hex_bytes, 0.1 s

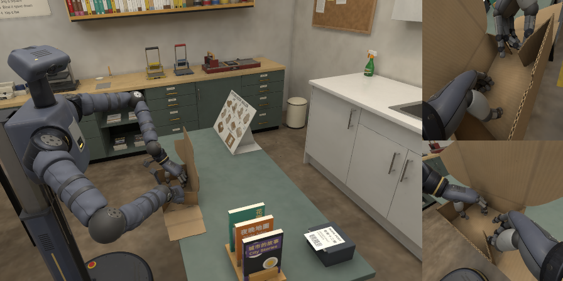R -239 805 985, -45 75 48, 80 10 59, 16, tips 15 44 123, 20 99 126, 4 50 125, -12 66 122, -28 68 110. L -232 847 1120, -1 100 1, -93 -1 37, 56, tips 15 -13 124, 21 -89 125, 4 -79 124, -12 -82 122, -28 -84 109. Base. Camera 1664, -3 47 88, 100 6 0

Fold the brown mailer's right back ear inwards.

8237ED82081B7F67EBF0580080080080080080080080080080080080080080080080080080080080080071E800800800800800800800800800800800800800800800800800800
